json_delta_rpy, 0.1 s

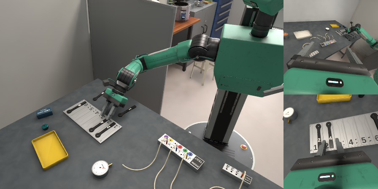R 507 -598 39, 65 -26 -72, -37 -93 0, 32. L 450 56 261, 40 -87 -29, -90 -44 5, 110. Base. Camera 1104 -200 721, -74 -27 -62, -34 94 0

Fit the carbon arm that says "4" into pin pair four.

{"right": {"position": {"x": 0.4, "y": 0.1, "z": -3.1}}}
